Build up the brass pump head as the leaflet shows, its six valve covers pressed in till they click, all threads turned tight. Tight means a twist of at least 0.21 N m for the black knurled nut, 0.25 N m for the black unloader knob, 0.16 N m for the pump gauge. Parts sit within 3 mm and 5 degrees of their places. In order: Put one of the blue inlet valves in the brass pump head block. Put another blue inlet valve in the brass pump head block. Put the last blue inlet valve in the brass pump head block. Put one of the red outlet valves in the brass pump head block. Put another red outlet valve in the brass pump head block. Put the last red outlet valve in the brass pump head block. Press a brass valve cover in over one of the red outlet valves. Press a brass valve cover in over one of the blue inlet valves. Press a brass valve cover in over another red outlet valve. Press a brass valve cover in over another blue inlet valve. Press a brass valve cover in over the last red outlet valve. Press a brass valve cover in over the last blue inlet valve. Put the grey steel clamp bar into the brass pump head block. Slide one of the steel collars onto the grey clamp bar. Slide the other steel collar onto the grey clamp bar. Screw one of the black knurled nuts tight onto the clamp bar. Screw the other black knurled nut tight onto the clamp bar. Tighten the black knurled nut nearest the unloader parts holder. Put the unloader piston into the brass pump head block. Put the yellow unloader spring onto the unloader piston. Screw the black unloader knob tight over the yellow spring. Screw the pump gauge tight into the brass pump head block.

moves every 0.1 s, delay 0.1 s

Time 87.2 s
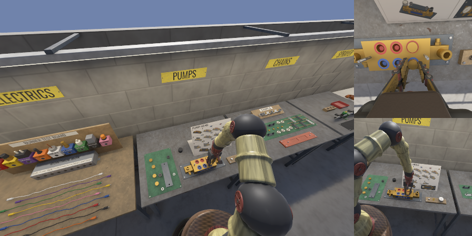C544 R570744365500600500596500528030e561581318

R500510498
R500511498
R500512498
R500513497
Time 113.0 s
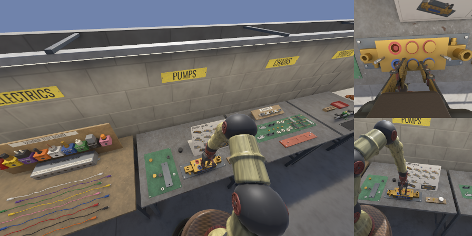C544 R559746361500600499596500528037e554581318

hold
hold
R501490499
R499481500500500500507
R491468501
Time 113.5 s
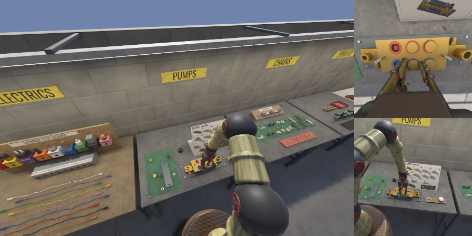C544 R559744361500600499596500528037e554578316

R479464501
R463471504
R451484506
R444496508
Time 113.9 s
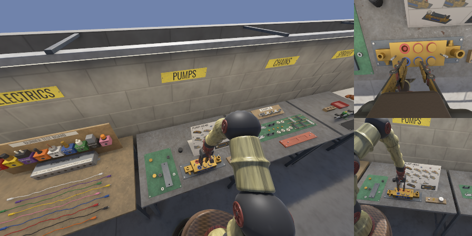C544 R548732363500600500596500528043e545571313

R443501508500500501500
R443502508
R444501507
R445501506
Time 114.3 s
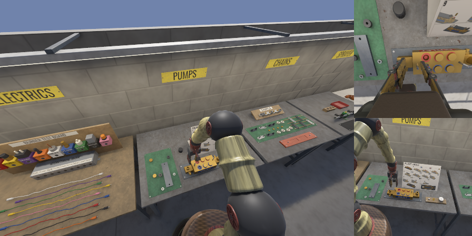C544 R525732367501600500596500528044e532574313

R444502506
R444502508
R444503508
R444502508
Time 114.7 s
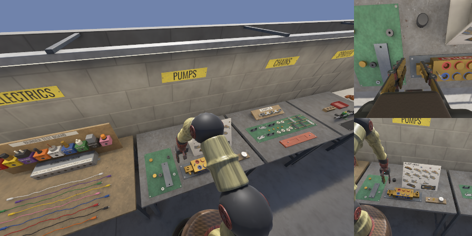C544 R503734370501600500596499528044e519578315

R444501507
R444501507
R445501507
R445501507
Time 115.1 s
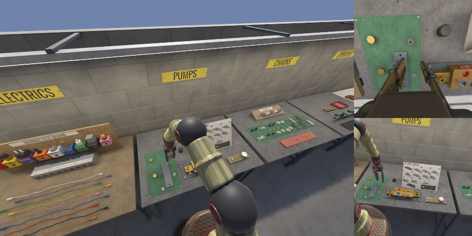C544 R480735374501600500596500528044e507584315

R445501507
R444501507
R445503507
R447508507
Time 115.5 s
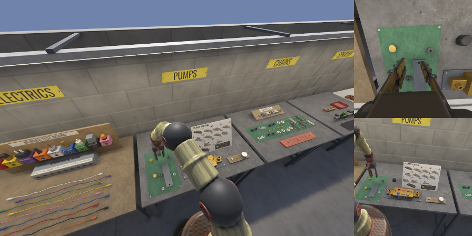C544 R457736378501600499596500528044e495592316

R452516506
R468527504501500501500
R485534501
R497529499
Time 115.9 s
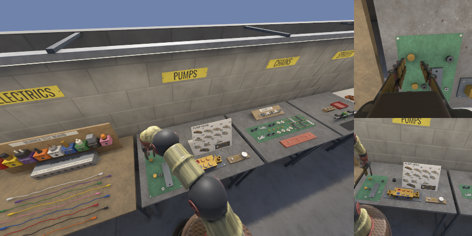C544 R441745380501600499596499528044e487606318

R501517499
R502506499
hold
hold
